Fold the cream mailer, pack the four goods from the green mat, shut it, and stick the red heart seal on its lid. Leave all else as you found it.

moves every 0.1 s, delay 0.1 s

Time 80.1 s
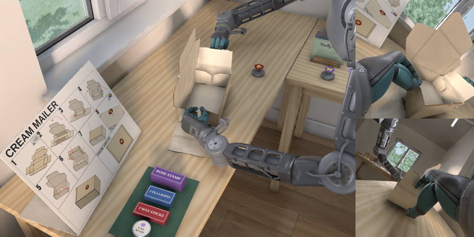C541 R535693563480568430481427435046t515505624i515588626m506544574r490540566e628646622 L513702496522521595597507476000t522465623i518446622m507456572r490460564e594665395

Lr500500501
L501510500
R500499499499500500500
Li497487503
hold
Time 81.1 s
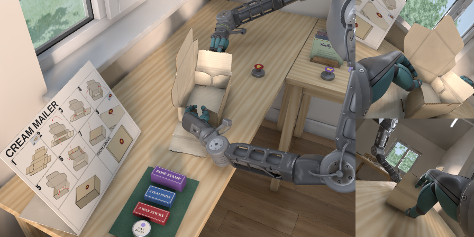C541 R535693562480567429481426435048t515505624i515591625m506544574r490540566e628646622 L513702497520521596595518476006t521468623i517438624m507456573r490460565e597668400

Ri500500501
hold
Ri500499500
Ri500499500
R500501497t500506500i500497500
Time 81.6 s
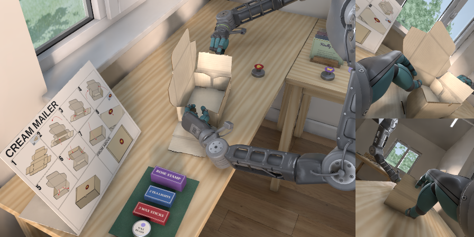C541 R535693562480567429481426435047t515505624i515590626m506544574r490540566e628646622 L513701497519520596595523477008t520468623i516436624m507456573r490460565e599669402

R497501486498500501500i500496500
R493500473497501501500 L501505498
R491502467t500505500i500497500
R492504470501500499500t500504500i500496500
R493506475507500498500i500496500
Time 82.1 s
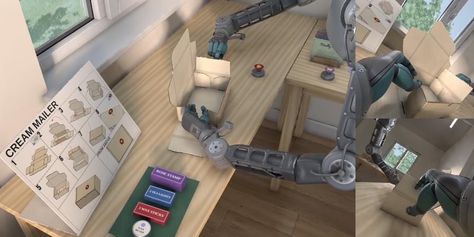C541 R532693551479566428481425437037t515512624i514584626m506544574r490540566e625651617 L513701497519520596595523477008t520469623i516436625m507456573r490460565e599669402

R494508478512500496500t500503500i501496500e488493505
R495509480518500494500t500503500i501495500
R496509484524499492500t500503500i500495500 L500505498
R498508487530499491500t500503500i500495500
R498508489534499490500t500503500i500495500
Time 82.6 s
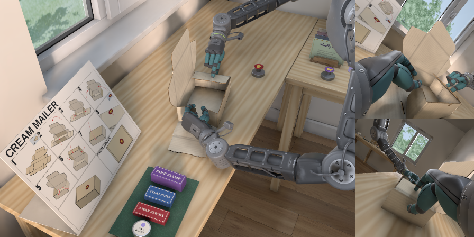C541 R529698543488589456475454415029t515517624i515578625m506544574r490540566e616643622 L513701497519520596595523477008t520469623i516436625m507456573r490460565e599669402

R498508490537500489500t500504500i500495500
R498510492539500488500i500495500 L501505497499500500500
R499511495538500488500t500504500i500501500
R499510497535500489500t500504500i500502500
R499508499528501492500 L501505498
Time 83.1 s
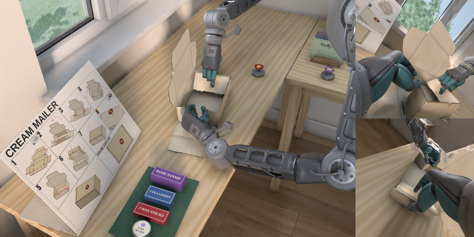C541 R529703542507598520473521406023t515522624i515575625m506544574r490540566e593637617 L513701497519520596594523476008t520468623i516436624m507456573r490460565e599669402

R500506500521500494500t500504500
R501504502511500497500
R501502502t500503500
R502502503499500500500t500503500
R502501503497500501500t500503500
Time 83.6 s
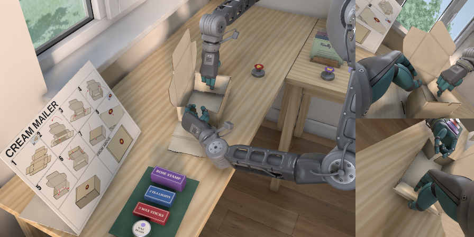C541 R529704543512592537474539412019t515526624i515576625m506544574r490540566e586637613 L513701497519520596594523476007t520468623i516436624m507456573r490460565e599669402

R501501502495500502500t500503500
R501501502495500502500t499503500
R502501502495500501500t499503500
R502501502494500502500t500503500i500499500
R502501503493500502500t501505498i501492499m500500499r500500499
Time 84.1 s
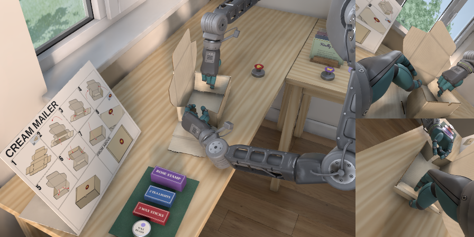C541 R529704543509595528473530408015t515531624i515577625m506544574r490540566e591637616 L513701497519520596594523476007t520468623i516436624m507456573r490460565e599669402

R502501503493500502500m500500498r500500498
R501501503493500502500t501504499m500500497r500500497
R501500502493500502500
R501500502t500503499i501494499m500500498r500501498
Rt500504499i501493499
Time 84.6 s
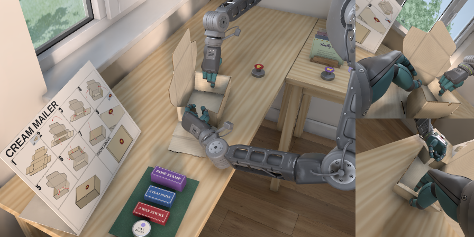C541 R530705544506598517472518406010t516534623i515574625m506544571r490540563e596637619 L513701497519520596594523476007t520468623i516436624m507456573r490460565e599669402

Rt500502499i501494499m500500499
Rt500503500
R501500500t500504499i500493499m500500499r500500499
hold
Rt500505499i500492499m500500499
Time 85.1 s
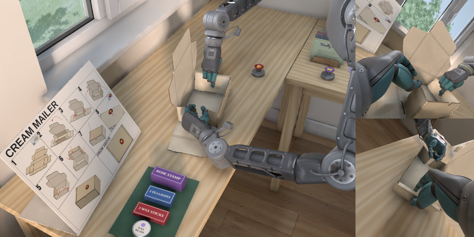C541 R530705544506598517472518406008t515535623i515572625m506544570r490541562e596637619 L513701497519520596594523476007t520468623i516436624m507456573r490460565e599669402

R501501501498500500500t500506499i501491499m500500499r500500499
R501501502496500501500t501508498i501490498
R501500502t501510497i501489498m500500499r500500499
Rt501511497i501489498m500500499
Ri502487497r500500499
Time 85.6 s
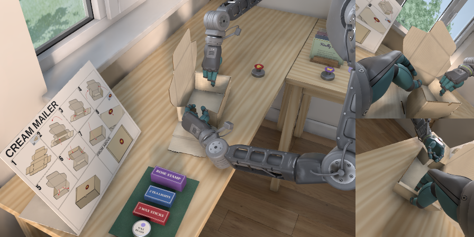C541 R530705545505599514472515405004t515537623i515569625m506544568r490541561e597637620 L513701497519520596594523476007t520468623i516436624m507456573r490460565e599669402

Rt501512496i502486496m500500499
Rt501514495i502484496m500500499r500501499
Ri502483495r500501499
R501500500t501516494i502482495m500500499r500501499
Rt502517494i503481495r500500499
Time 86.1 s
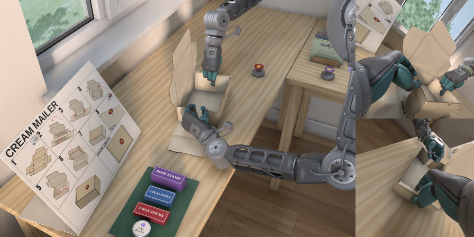C541 R530705545505599514472515405003t515538623i515568625m506544567r490542559e597637620 L513701497519520596594523476007t520468623i516436624m507456573r490460565e599669402

R501499500t502518493i503480494m500501498r500500499
Rt502519492i503478493r500500499
R500499500t502520492i503477493
Rt503521491i504476492m500500499r500500499
Rt503522490i504475491
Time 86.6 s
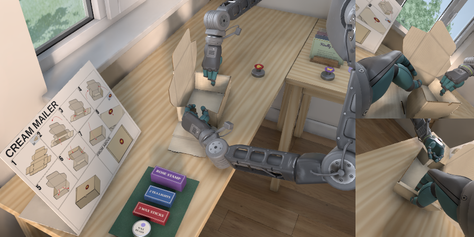C541 R530704545505599514472515405002t515539623i515568625m506545565r490542558e598637620 L513701497519520596594523476007t520468623i516436624m507456573r490460565e599669402

Rt503523490i504475491m500500499r500501499
Rt503524489i504475491r500501499
Rt503525489i504476491m500500499
hold
Rt503524488r500500499
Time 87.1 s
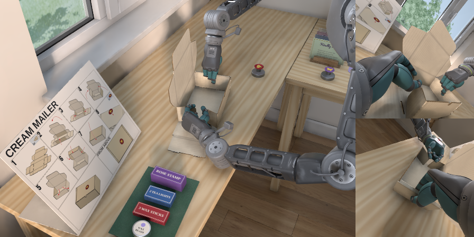C541 R530704545505599514472515405000t516542623i516561624m507545563r490543557e598636620 L513701497519520596594523476008t520468623i516436625m507456573r490460565e599669402

hold
R501499498
hold
R500499499
R500499499
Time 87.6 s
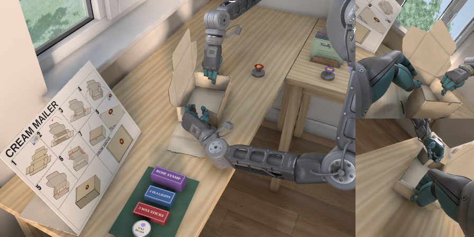C541 R530704545505599514472515405000t516542622i516561624m507545563r490543556e598636620 L513701497519520596594523476008t520469623i516435625m507456573r490460565e599669402

hold
R500499499
hold
hold
R500503500499501500500t502518492i503483494
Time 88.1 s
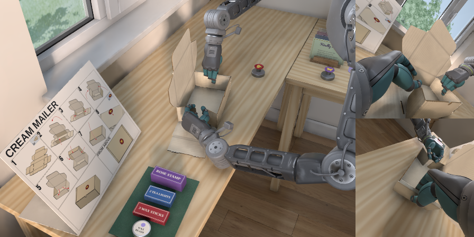C541 R530704545505599514472515405000t516542622i516561624m507545563r490543556e597636620 L513701497519520596594523476008t520469623i516435625m507456573r490460565e599669402

R500507500498501501500t501516493i502486495
R501508499t501514494i502488496
R501509499t501512495i502490497
R501512499t501512496i502491498
R501514500500500499500t500511496i501493498
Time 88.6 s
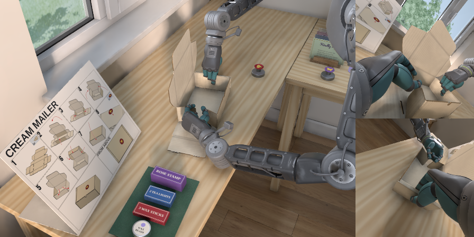C541 R530705545503599512471512405000t516540623i516559624m507545561r490543556e598637620 L513701497519520596594523476008t520469623i516435625m507456573r490460565e599669402

R502516501t501513496i501493498
R503517501t501513495
R503517502
R503517502t501514495m500500504
Ri500496499
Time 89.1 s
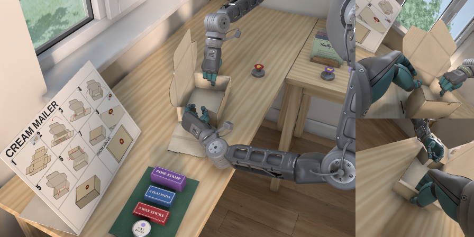C541 R529707544503599512472512405000t516537624i517557623m507545558r490543556e598638620 L513702497519520596594523476008t520469623i516435625m507456573r490460565e599669402

hold
hold
R504512503t500508498i500498499m500500502 L501499497t495507501m500500501
R504508503t500501500i501500500m500500501 L501494497t495509501i499494501
R504504503t500498500i500502500 L501490498t496510501i499492501r500500501
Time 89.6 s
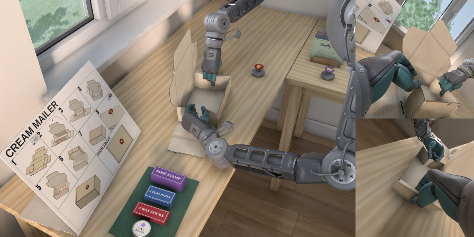C541 R529707544503599512472512405000t516536624i516557623m507545558r490543556e598638620 L513701497519521596595523477010t519470623i516434625m507456573r490460565e599669402

R504500503t500496499i500504500 L502488499t497509501
R503495503t500490499i499509501m500499502r500499502 L500486497i500497500
R501489502499500500500t500490500i499510502m500499507r500499505 L497484491e497492487
R499482501498500500500t500493501i499506502m499498509r500499505 L493484480500501502500e495489482
R500478500497500501500m499499511r500499506 L491486472498503504500e492487481
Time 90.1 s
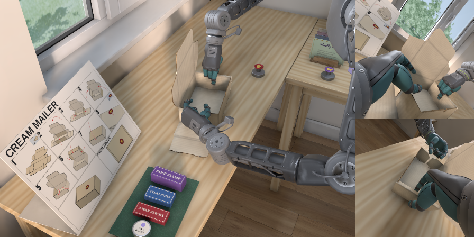C541 R530702545504599511472512405015t515525624i516567625m507543564r490542560e599636621 L512693493519521596594523476024t515480625i515427626m507456574r490460566e598666395

R500477499496500501500m499500509r500499505 L490490471494509510500
R499477496495500501500t500501500i500501500m500500502r500499504 L490495474490515516500
R495484485496500501500m500500502 L489498477489518519500
R493492472496500501500m500500502e486505491 L491500479489518519500
R492500464496500501500r500500501 L493501480488518519500
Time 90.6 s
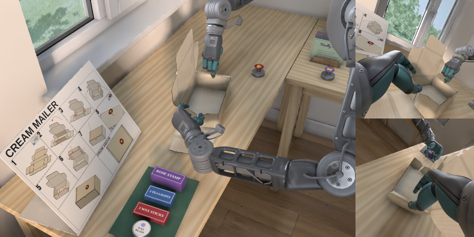C541 R528693539502600504471504404015t516525625i515569625m506543572r490541565e597635621 L508691479533543584576540450024t515480625i515427626m507456574r490460566e586659388

R492504465497500501500 L494502481488518519500
R493510470497500501500m500501501 L493501482488518519500
R495516478m500501501 L493501482488518519500
R498521488 L494501482488518520500
R500524495499500501500 L495502482488518519500
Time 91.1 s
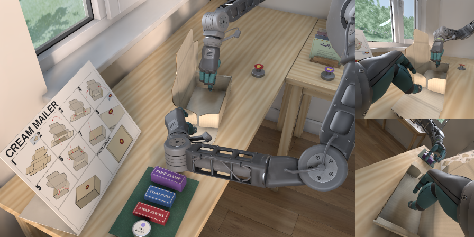C541 R525698525501600500471500404016t516525625i515569625m506543574r490541566e591640614 L505693469537569562543547423024t515480625i515427626m507456574r490460566e576654387

R500525499 L495502483488518519500
R500525500 L495502483488518519500e484484496
R500523500 L495502482488518519500
R500521500500500500500 L495502480488518519500
R501516500 L495505479488518519500
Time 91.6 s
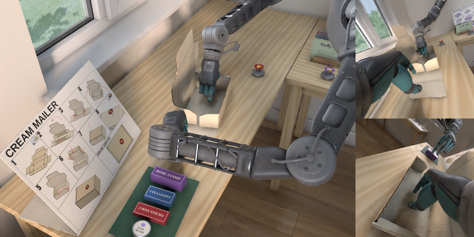C541 R525711524500600499471499404016t516525625i515569625m506543574r490541566e592645610 L502695457522592532496533406024t515480625i515427626m507456574r490460566e567645385

R501511501 L493508476487517518500
R501513500t499500500 L489514470488512515500
R502516500 L488518466489508510500
Rt497501500 L493514476493504505500
Rt497506499i500496499m500500499r500500499 L498505490
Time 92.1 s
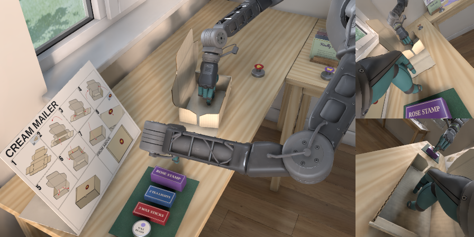C541 R524712524500600499471499404017t519524624i516568625m506543574r490541566e592646609 L496701443505599511472512405024t515480625i515427626m507456574r490460566e565642383

R505516501t498512498i501491498m500500497r500500497
Rt498518496i502485496
Rt498518495i502486496m500500497r500500497
R504515497t498514497i501494498m500500497r500500497
Rt495495502i498513504m500500502r500500503 L501498496
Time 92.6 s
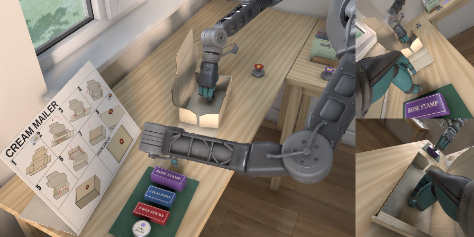C541 R525712526501600501471501404003t519531622i518553621m506544570r490541562e592646610 L496702443505599510471511405024t515480625i515427626m507456574r490460566e564642383

Rt494493503m500500502 L501498495
Rt493492503i498512503
Rt492495502i498509502m500500502
Ri498507501m500500502
Rt492498500i499506501m500500502
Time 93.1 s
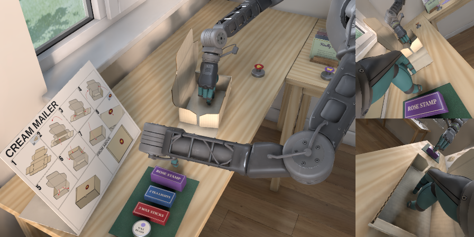C541 R524712524501600500471500404016t518524625i515566625m506543573r490541566e592646609 L496702442504599510471511405024t515480625i515427626m507456574r490460566e565641383

Rt491498500 Lt501499500i500498500m500500501
Rt491499500i499505501 Lt521494500i500489500m499500510r500500503
Rt490499500 Lt544470490i503460493m498484538r499498522
Rt490500500 Lt550450474i506446483m497436549r496466551
Ri499506501 Lt531436459i509447474m499401524r493413540
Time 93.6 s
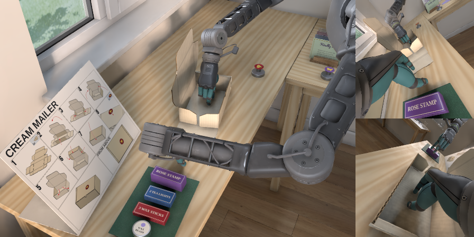C541 R525712524501600500471500404017t517524625i515568625m506543574r490541566e592646609 L496702442505599510471511405025t558455617i518390620m504439614r489457592e565641383

Rt489500500 Lt496440457i508471482m500408489r494403510
Lt485462472r496432484
Lt489485488i503495495m500489492
Rt488500499 Lt497500501i502502502m500515511r500494495
Ri500506501 Lt497510511i503511510m500564521r502533517
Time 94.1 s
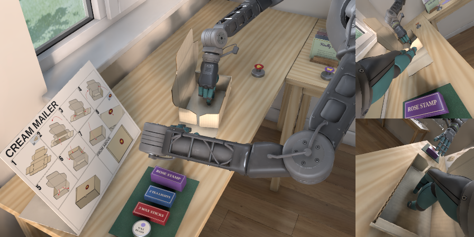C541 R525712524501600500471500404016t517525625i515568625m506543574r490541566e592646609 L496702442505599510471511405027t558398575i526360601m504351607r482360603e565641383

Rt487500499 Lt489516517i502525518m501601489r506585507
Lt479520515i502521515m501588447r507599465
Rt487501499 Lt479515509i501514508r505565439
Rt486501499 Lt486509504i500509504
Lt495503500
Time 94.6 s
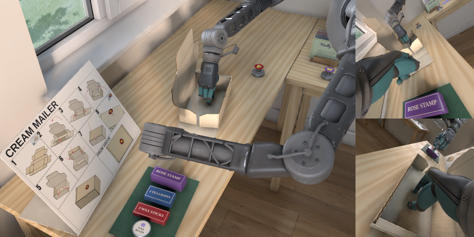C541 R525712524501600499471499404017t516524624i515569625m506544574r490541566e592646610 L496702442505599510471511405000t536419594i529385619m505461572r490464569e565641383

Lt499502500i500504502m500499494r500499495
Rt487502499i501503501 L501504497498500501500
Rt487503499 L503518492494500502500
Ri501501501 L505529489491500503500
Ri500501501 L505529492493500502500
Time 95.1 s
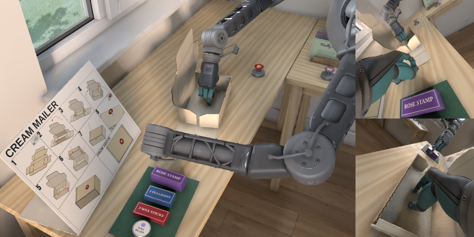C541 R525712524500600499471499404018t513524624i516571626m506544574r490541566e592646610 L497706440503600505471505404000t533422594i529390621m505460564r490462559e565641383

L503520497
Rt494502499i499501500 L501515499499500501500
Rt497502500i499501500 L501511499
Rt499502500 L501506499
Rt501502500i499500500
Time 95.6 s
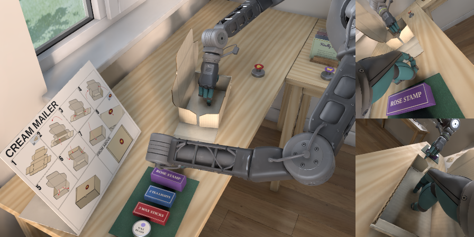C541 R525712524500600499471499404016t507525624i516570626m506544574r490541566e592646610 L498715439501600500471501404000t533422594i529389621m505460564r490462559e566644384

Rt502502500 L501502500
Rt504502500 Li499501500
Rt505502501i498500500 L502502502
Rt507502501i498499500 L504502507i499502500
Rt508503501 L505502512
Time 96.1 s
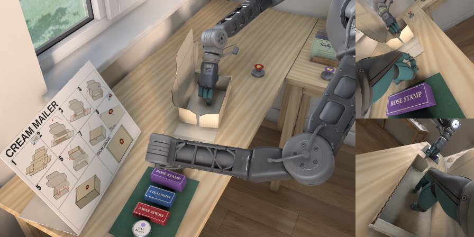C541 R524712524499600499472499404016t509525624i515569625m506544574r490541566e592646610 L498715440501600501471501404000t533422594i529390621m505460564r490462559e566644385

Rt508502501 L506502512i499501501
Rt508502501 L505502508
Rt508502501 L505503505
Rt509502501
Ri500500501 Li499496499
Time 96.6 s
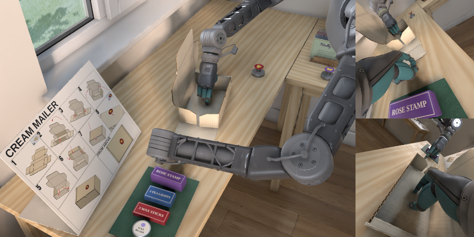C541 R523712524499600500472499404016t512525624i514568625m506543574r490541566e592646609 L498715443501600501471501404000t533422594i529395623m505460564r490462559e566645385

Rt509502500 Li499495498
Li498494498
Rt509503500i500501500 L504502503i498493498
L505501504499500500500i498492497
Rt510504500 L504500504501500499500
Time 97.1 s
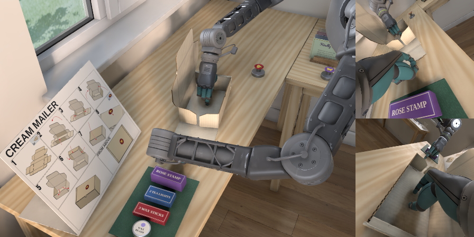C541 R523712524499600499472499404016t513525624i515568626m506543574r490541566e592646609 L498714443501600501471501404000t533422594i528396623m505460564r490462559e566645385

L503500502504500499500i499491497
Ri499501499 L503500501507499498500i500489496
Rt510503500 L503501501509499497500i500488496
Rt511503500 L503501502510499497500i500488496
L503501503511500497500i500487495
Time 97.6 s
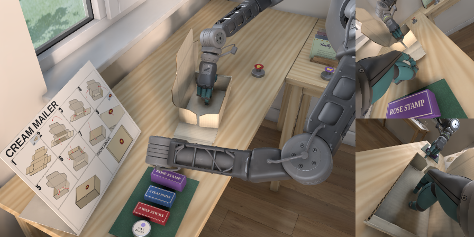C541 R523712525499600500472500404015t514526624i515569625m506544574r490541566e592646609 L499714443505599512471513405000t533422594i528396623m505460564r490462559e566646386

L504501504512500496500i500487495
Rt510502501i500500501 L504500506512499496500
L504500505510499496500i500486494e498503505
L505498506509500497500i500485494
L506490510510500497500i501484493
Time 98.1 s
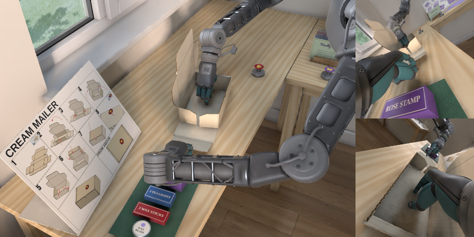C541 R523712525499600500472500404015t515526625i515568625m506543574r490541566e591646609 L499713444510595530472532409000t533422594i528394622m505460564r490462559e566648389

Rt510502500 L508484515511500496500i501484493
L508480517512499496500
L509479519514499495500
Rt510500500 L511481524516500495500
L512486526515500495500i501500500
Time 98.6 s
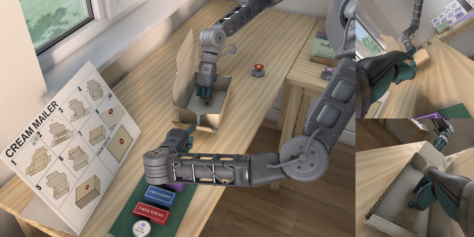C541 R523712525499600500472499404015t515526624i515568626m506543574r490541566e592646609 L501704454516586549476552418000t533422594i529380617m505460564r490462559e567650390

L509492516510500496500i501501501
Li500502501
Rt510500501 Li500502501
Rt510500501 Li500502501
Rt510500501 Li500502501
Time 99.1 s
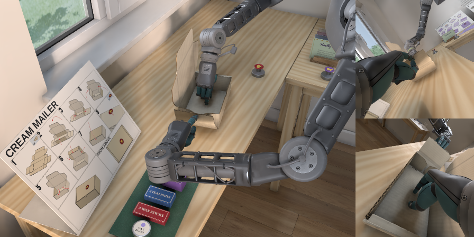C541 R523712525499600499472499404015t515526624i515568626m506543574r490541566e592646609 L503700460519578559478562425000t533422594i529383618m505460564r490462559e568653393

Rt510499501 Li500503501
L504502499i500504502
L505504500i500505502
Li500505502
Ri500499500 Li500503501
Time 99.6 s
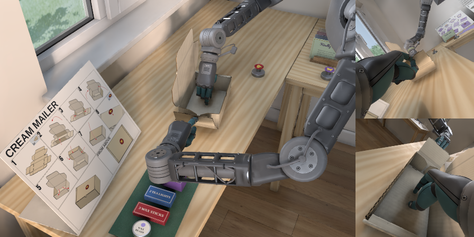C541 R523712525499600500472499404015t515526624i515568626m506543574r490541566e592646609 L504701460519578559478562425000t533422594i529391622m505460564r490462559e568654393

Rt510498501 Li500501500
Rt510498500
L504501499i500498499
Rt510498500 Lt500506508i498498500m500500501
Lt497528524i496499501m500499503r500500501
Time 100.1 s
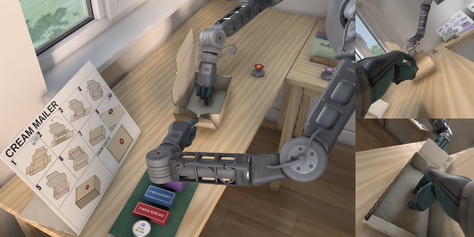C541 R523712525499600499472499404016t515525624i515568625m506543574r490541566e592646609 L504701460519578559478562425000t533422595i529392622m505460564r490462559e568654393

Ri500501500 Lt491556531i492501502m501499505r500499503
Lt487572522i490502501m501498508r500499504
Rt510499501 Lt486561507r500499504
L503501499t489540497m500498505r500498504
Li497500500
